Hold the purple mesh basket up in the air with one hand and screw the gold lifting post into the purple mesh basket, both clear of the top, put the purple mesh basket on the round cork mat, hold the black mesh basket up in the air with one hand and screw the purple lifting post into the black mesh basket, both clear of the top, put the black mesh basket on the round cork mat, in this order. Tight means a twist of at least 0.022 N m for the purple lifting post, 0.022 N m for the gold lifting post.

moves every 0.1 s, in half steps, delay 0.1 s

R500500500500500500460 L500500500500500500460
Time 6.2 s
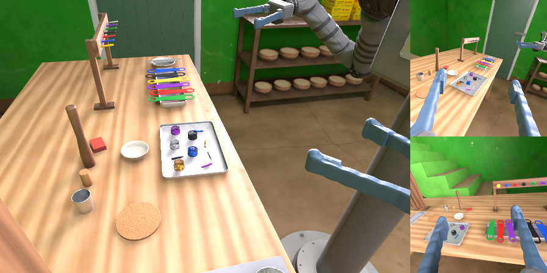C536 R533550490410514459458496591124e655591496 L549556328445510583583500555124e656595278

R500500500500500500460 L496502504500500500460
R500502498500498500460 L492504510502498498460
R498504492498496500500 L483512523504494494460
R498508486496494502460 L473520539508492488460
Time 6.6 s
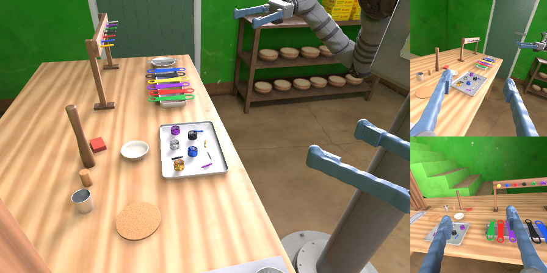C536 R533550490410514458457497590084e655591496 L548557330444509582582498557084e655596279

R495516472494488504460 L456532559509488482460
R491524456490478504460 L441542580511484476463e462532553
R486534438486470506460 L431550594511482474500e452534564
R484540426484466507468 L425552600509482472500e444532568
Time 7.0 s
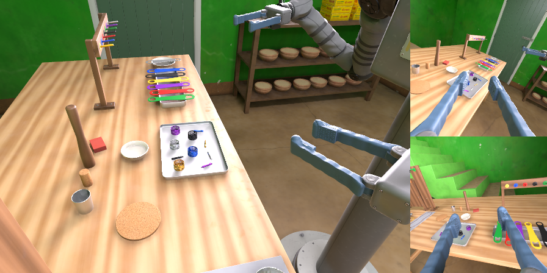C536 R531554482416509447447500585049e652594494 L538564343439512578576483562042e649601287

R485544418482466505500 L425554600505484474500e436524568
R483546416482468503500 L425554602503486474500e432520570
R483546416480470499500 L425556602499488476500e430514570
R483548416480472497500 L425556602495488478500e428508572
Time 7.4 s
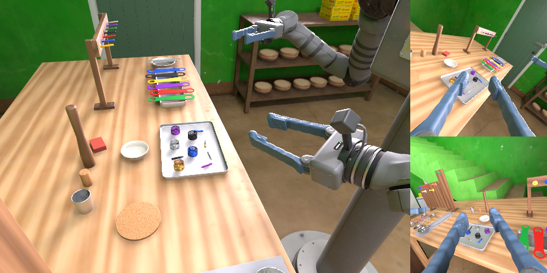C536 R528563467428499431431508572043e647599489 L525574362435520573567469568042e637605300

R483548418482474493500 L425556602491490482500e428502572
R483548418482476491500 L427556602489492484500e428498574
R483546418484478489500 L425556602488494488500e428492576
R483548418486480486500 L425556602484496491500e430488576
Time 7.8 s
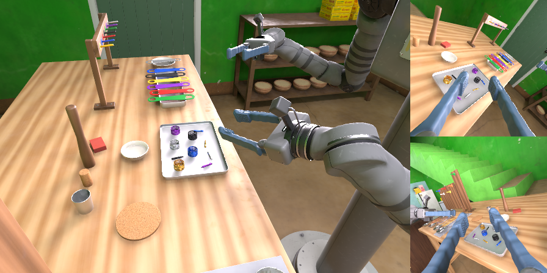C536 R525571452439493421421520558043e641603485 L511584381434531569560467572042e624605314

R483548420487484484500 L425556602480496497500
R481548421489486482500 L425556602478498501500
R481548421491488478500 L427558600476498505500
R481548421493490476500 L425558600476500507500
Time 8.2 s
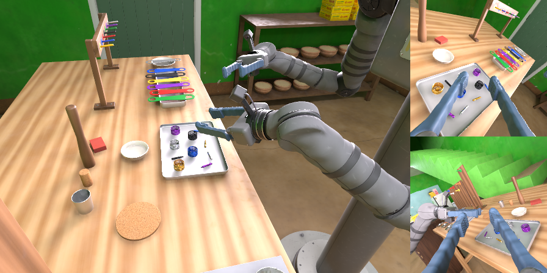C536 R521580438447492416419532549043e636605482 L498594400434539564560476577042e612601327

R484546426497492476500 L427556600474502511500e434458556
R486540436499494480500 L427556600474504515500e429448542
R488530452501496484500 L437554582477504517500e437450532
R493522466502498488500 L450554560480504515500e453458524
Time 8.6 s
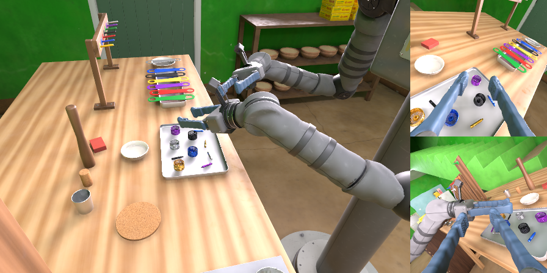C536 R518587425450497414422544544043e633607480 L485604418432543559563492578042e600592337

R495514480502500492500 L467542533486502510500e468472515
R498508488502500494500 L481530517
R500504494 L492516506498500502500
L496508502
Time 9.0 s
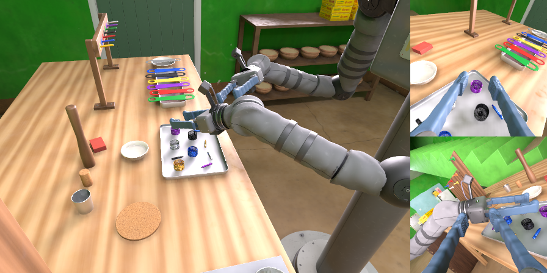C536 R517589423450500413423547544043e632607479 L481610423430543557564500577042e596589339

hold
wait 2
L498502502
L494508504
L486524512e486486510
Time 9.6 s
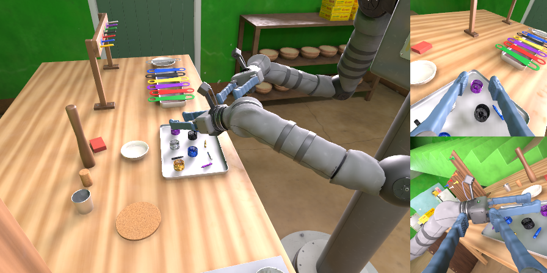C536 R518589422450500414424547545043e632607479 L480611423430543558564500577042e595588340

L479538517e478476513
L479542517e477476517
L484538513e480478513
L490526508e486484504
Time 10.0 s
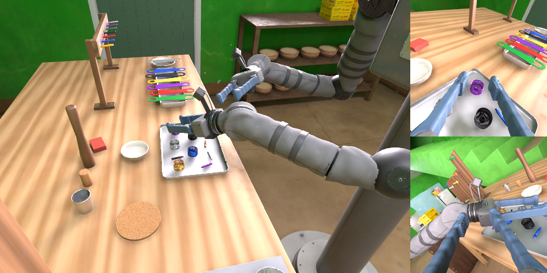C536 R518589422450500414424547545043e632607479 L477617426430543558564500577042e592584343

L494516502e488488498
hold
hold
hold
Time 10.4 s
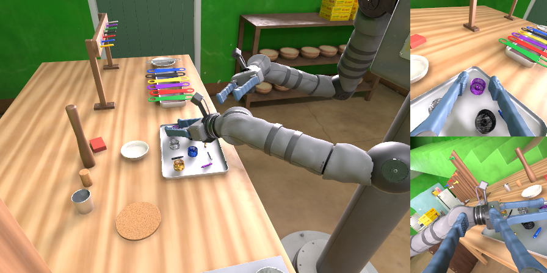C536 R518589422450500414424547545043e632607479 L476620427430543557564500577042e590583342

L500500500500500500484
hold
hold
hold
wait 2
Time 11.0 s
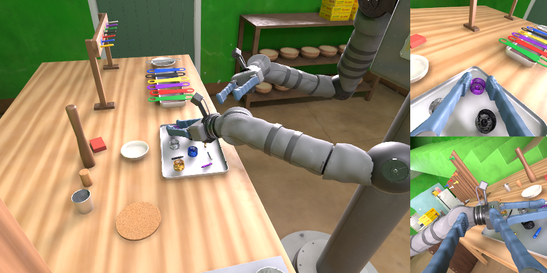C536 R518589422450500413423546545043e632607479 L476620427430543557564500577028e590583342

hold
L500500500500500500497
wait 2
L500496500
L500486500
R498500498 L500464500504500496500
R498498494498498500500 L504442494514500490500
R494496488496496502500 L517434471541500469500
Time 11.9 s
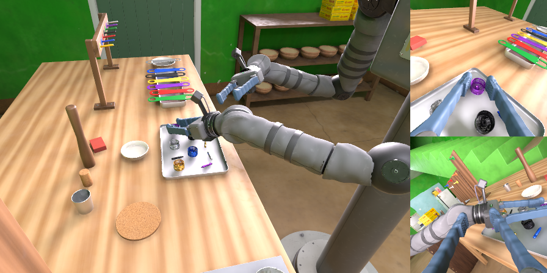C536 R517589422450500413423547544043e632607479 L476616427431543558564498577028e590582341

R491492482496494502500 L534436445570500446500
R485490468494488502500e462508489 L547444420586496425500
R479486457492484504500 L555448408589492415500
R468486443492482502500 L557450404581482407500
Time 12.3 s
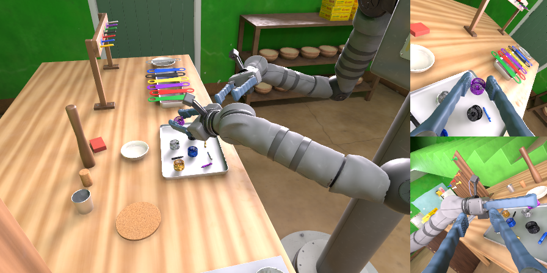C536 R515588418455497411421547539043e625608478 L482605416444538573551447567028e593585326

R464490435494480500500 L555450402569472404500
R462496433498482498500 L551450408555460406500e540524441
R462502437500486496500 L543456417543450413500
R464506443504490494500 L536462429534442425500
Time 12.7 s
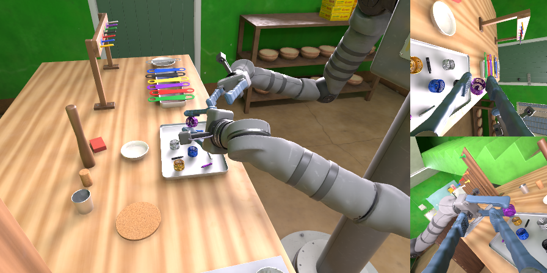C536 R509586407466493406416548527043e611609475 L492596399450537578496409541028e600590314

R464510451506494492500 L526468439526442439500
R471510461506498494500 L517478457519454459500
R475512469506500494500 L509488474511470476500
R483508479
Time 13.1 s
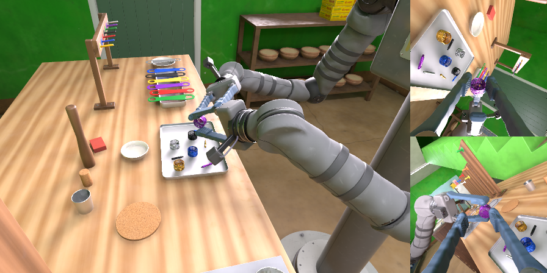C536 R503588398469497405417550525043e603608473 L496591389441545567455413519028e605593312

R487508484504500496500e488500488
R492504492
R496502494
hold
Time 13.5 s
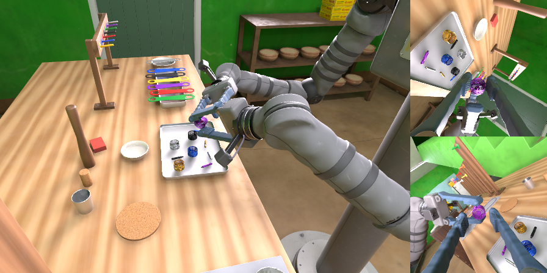C536 R500589395469500405419552526043e601608472 L496590388440546565451414516028e605593312

hold
hold
R498500498
R498500492502500500500
R493500480
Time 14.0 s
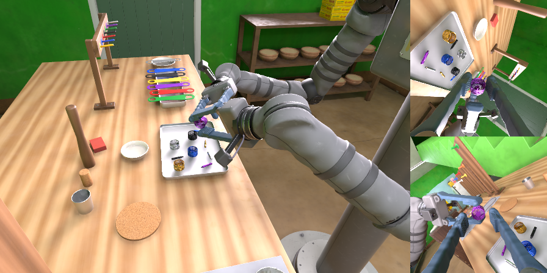C536 R500589395469500405419552526043e600608471 L496590388440546565451414516028e605593312

R491498468
R489498464
R491500470
R493502480
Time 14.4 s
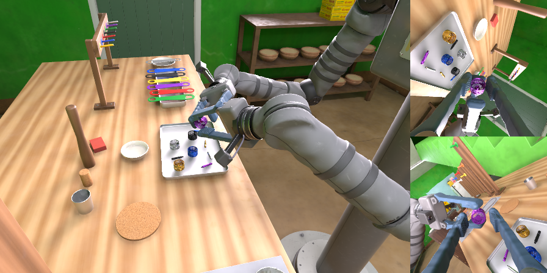C536 R498589390469500405419551527043e598608469 L496590388440546565451414516028e605593312

hold
R498500496
R500500498
R500500498500500500482
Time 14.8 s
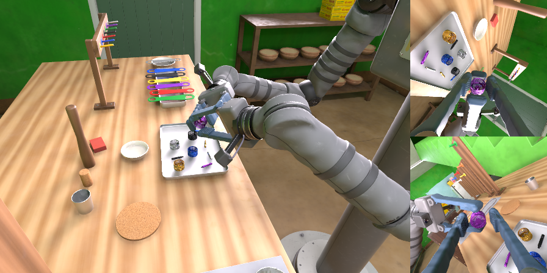C536 R498589388469501405419551527043e597608468 L496590388440546565451414516028e605593312

hold
hold
hold
hold
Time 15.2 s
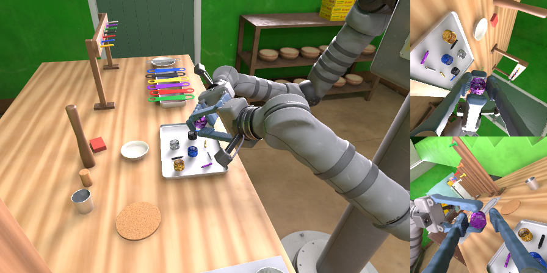C536 R498589388469501405419551527036e597608468 L496590388440546565451414516028e605593312

hold
hold
R500500500500500500495
hold
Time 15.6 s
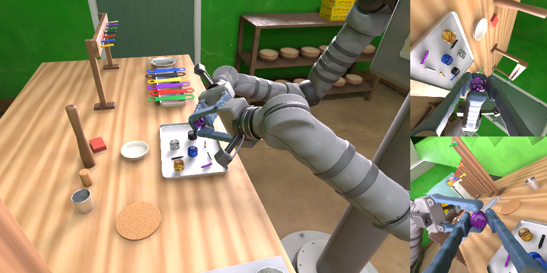C536 R498589388469500405419551527028e597608468 L496590388440546565451414516028e605593312

hold
L500500500500500500510
hold
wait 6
R500500502 L500500498
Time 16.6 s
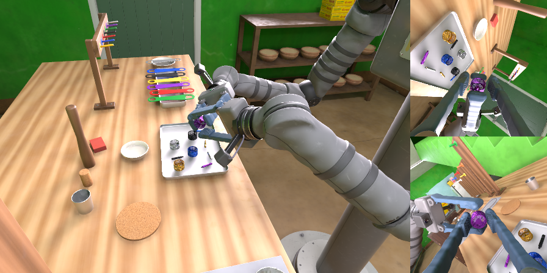C536 R498589388469500405419551527028e597608468 L496590388440546565451414516038e605593312

R500500504 L498500494
R502500508 L495500484492508504500
R504500514 L493502474480522513500
R509502526502498500500 L493506480463544525500
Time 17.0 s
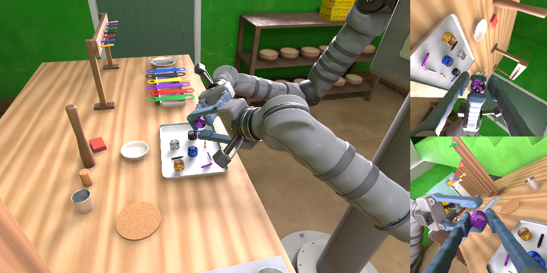C536 R498589389469501405419551527028e598608469 L496590386442548566455414523038e603591309

R515506542506496500500 L500510504445566538500
R522518559512492500500 L507512528436582548479
R526532571516488499500e508480566 L511516540432592552500e425408482
R528542575520486499500 L513520544434596554500
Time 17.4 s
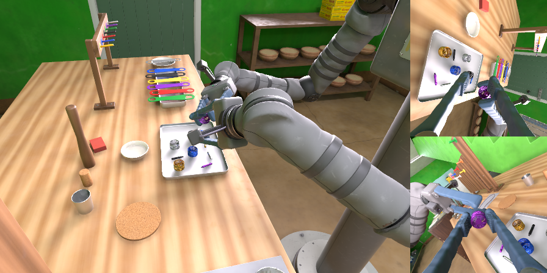C536 R502592398473507404418550527028e600606478 L496593389459559569500424565038e592577302

R530548577522484499500 L513522546436598554500
R530550577524482499500 L513528546438598554500
R530550577526482499500 L513534544440600554500
R528550575526480499500 L513540546444604552500
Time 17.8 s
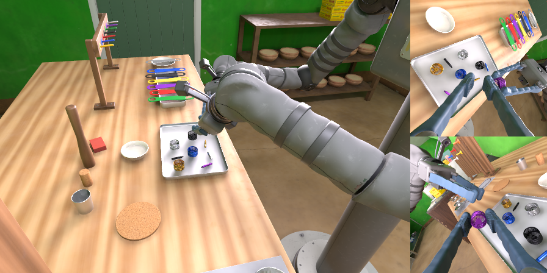C536 R508601412483521404415547525028e600600492 L499598397477575562564464567017e580561306

R526552569528480497500 L513546544446606550500
R520548549524482497500 L511552544445606548500e457440585
R511544520516488499500 L511560542447606544500
R504536496508494500500 L507562534457590535500
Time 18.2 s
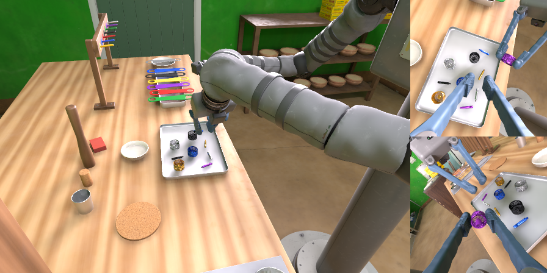C536 R511610422493534406413544523028e597592501 L501607405489588546599505515017e572549321

R502528488504498500500e498508488 L505560518473560523500
R502518490 L502548504486530510500
R500510494 L500532500494510504500
R500506496 L500516500
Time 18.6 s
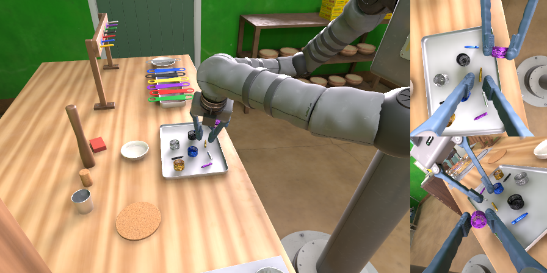C536 R512614420494536407413544522028e597594500 L502616408491592537598515487017e570548329

R500502498
L500502500
hold
hold
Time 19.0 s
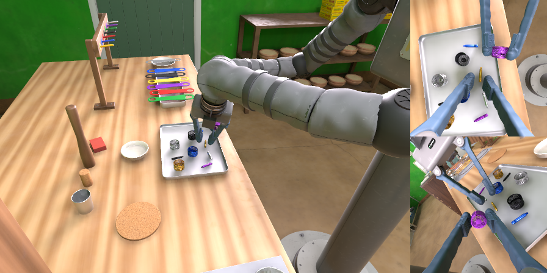C536 R512614420494536407413544523028e597594499 L502617408491592537598515487017e571549329

hold
R498500496 L500502500500500500496
R494500492 L500506498
R485500480 L500514498
R475502469 L500522496
R473504463 L500522498
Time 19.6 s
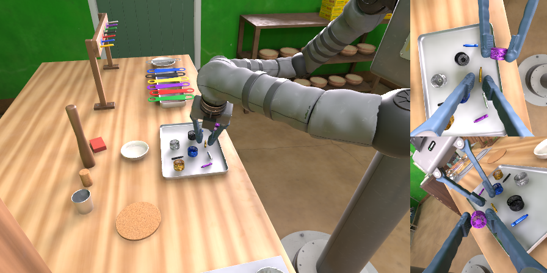C536 R510614418494536407413544522028e594594497 L502619407491593537598515487013e571550330

R475508467 L500518498
R483512479 L500512500
R492516490
R498516498
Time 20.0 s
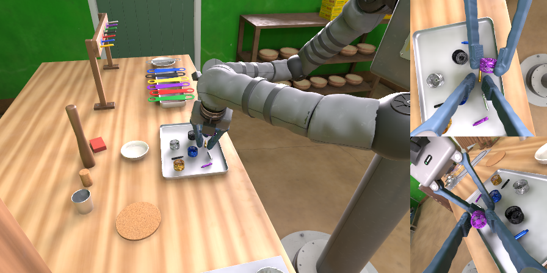C536 R506616412494536407413544522028e590595494 L502622407491592537598515487013e571551330

R500512500
hold
R500504500
hold
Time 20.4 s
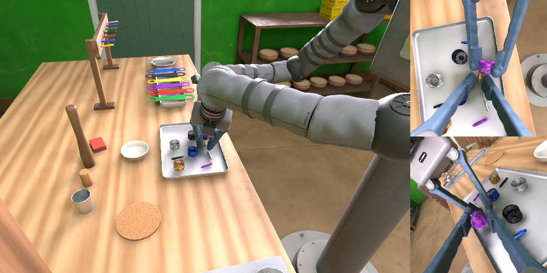C536 R506618412494536407413544522028e591595494 L502622407491592537598515487013e571551330

hold
R500504502 L500500502
R500504504 L500500504
R500506506
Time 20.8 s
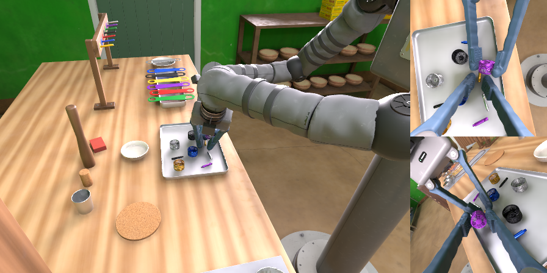C536 R506618412494536407413544522028e591595494 L502622407491592537598515487013e571551330

L500500504
hold
hold
hold
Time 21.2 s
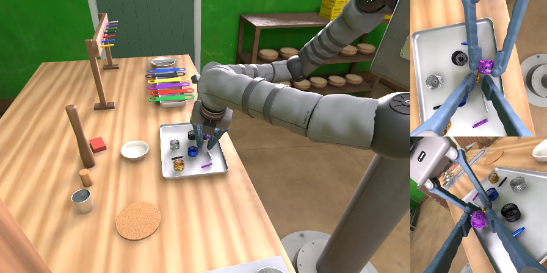C536 R506618413494536407413544523028e591595494 L502622408491592537598515487013e571551331

L498500502500508500500
L496498504500514500493
L496498504500514500500
hold
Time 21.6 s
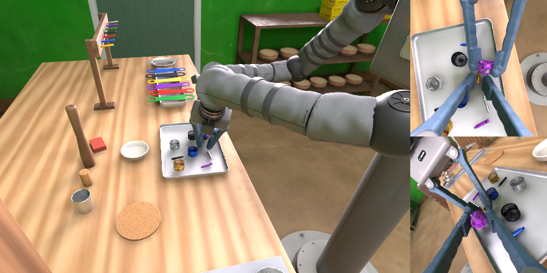C536 R506618413494536407413544523028e591595494 L501622408493593537597515482013e571550333

hold
hold
L498500500500500500497
hold
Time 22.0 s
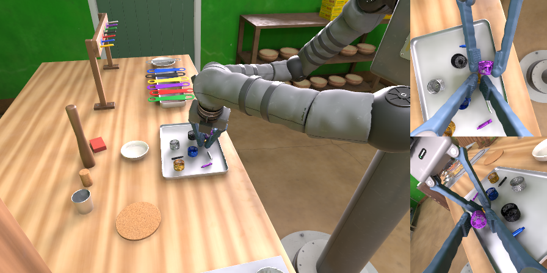C536 R506618413494536407413544523028e591595494 L501622408493592537597515480004e571550333

hold
hold
hold
R502498500
R502494502
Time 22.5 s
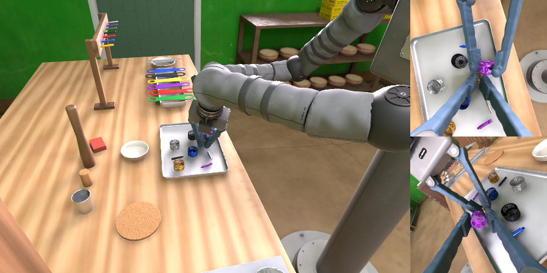C536 R506618413494536407413544523028e591595494 L501622408494593537597515479004e571550334

R502490504 L500498498
R502484510 L500494496
R507468524498500500500e506494514 L500484492
R507446534496500498500 L500468486502500502500
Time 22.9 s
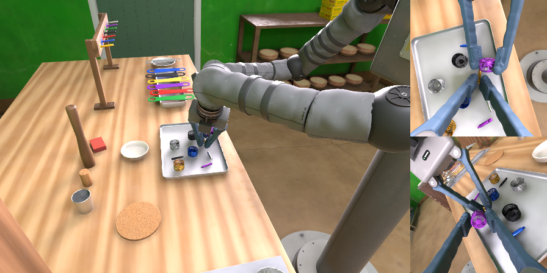C536 R506615415494536407413544523028e591594496 L501621408493593537597515480004e571549333

R499418526484498497500 L497440468506502506500
R486398504470496491500 L494414446512504512500
R471394473460496485500 L492398428517506519500
R462396445453498481500e454520433 L493392418523508525500e530494365
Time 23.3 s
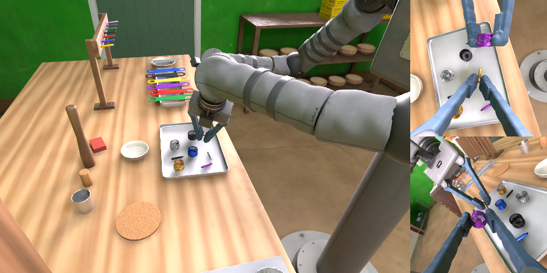C536 R504599417497522402415551514028e588593496 L500607400487589543595523479004e571546317

R468406423453498479500e459532411 L491390414525510529500e540502369
R477416409455498477500 L491392412527510529500e548508378
R491426398459498473500 L489390414527510533500e553508392
R499436392463498473500 L487392416525510533500e553510404
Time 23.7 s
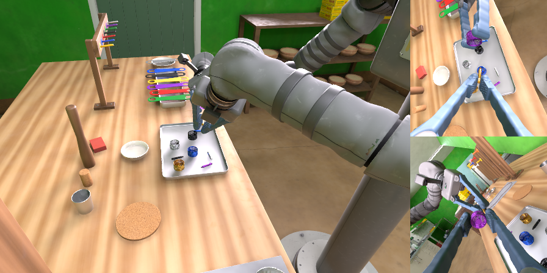C536 R500583401499494400423564497028e582598480 L498587384474578557587544479004e579546294

R505444396467498475500 L488402426523508531500
R505454408473498479500 L490420440519506525500
R502470428483498485500 L493446460515504520500
R500482448492500490500 L493466474508502512500
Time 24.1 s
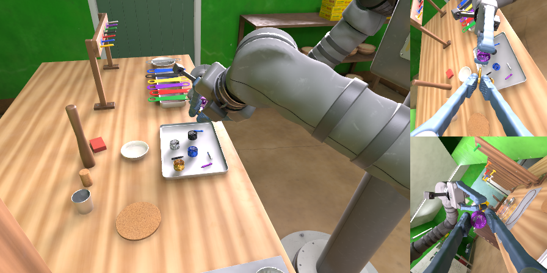C536 R500574384499477403433572484028e581603464 L496571372464565567577561482004e586547282

R499490470 L496484488
R499496484 L498492494502500502500
hold
hold
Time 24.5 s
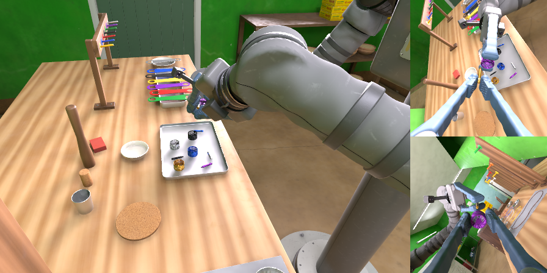C536 R500573380498476403434573483028e581604461 L496569371463562569576563483004e587548281

R500500500
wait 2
L504504502
L508508504
L514516512
L517520517500498502500
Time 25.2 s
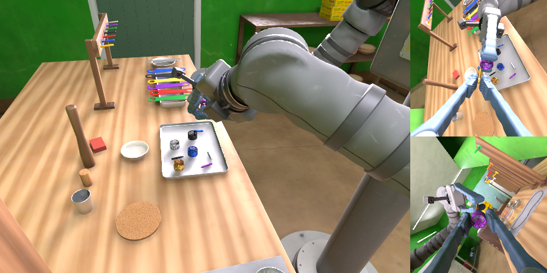C536 R500573380498476403434573483028e581604461 L496570371463562569576563483004e588549280

L513518522
L507510520
L501506516
L500502512
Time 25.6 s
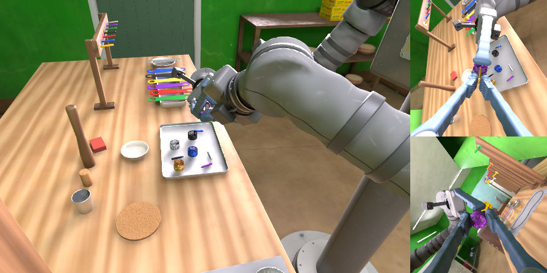C536 R500573380498476403434573483028e581604461 L499573375462562568575564484004e588551281

L500502508
R500500500500498492500
R500500498499488454500
R500500498499476410500e500500494
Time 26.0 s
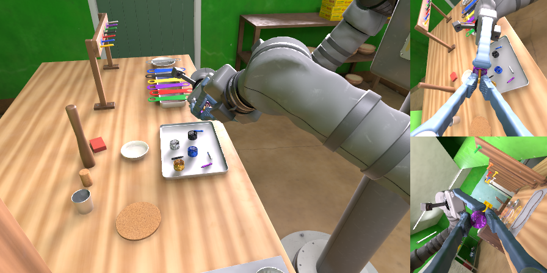C536 R500573380498476403437576482028e581603462 L498573376462562568575564484004e588551281

R500500498498470380500
R500498498500468370500
R500498498500468368500
R500500498500466368500e500500496
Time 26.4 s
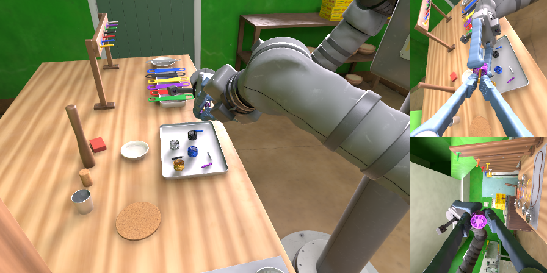C536 R500573380499476403507597476028e581603462 L498573376462562568575564484004e588551281

R500500498498466368500e500502492
R500500496498468368500e500502492
R500500498500468368500e500500496
R500500498500468370500e500500496
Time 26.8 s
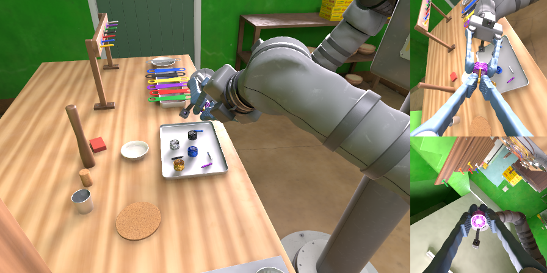C536 R500573380499476403580558484028e581604461 L498573376462562568575564484004e588551281

R500500498500466370500e500500496
R500500498500466368500e500500496
R500500498500468368500
R500500498500468368500
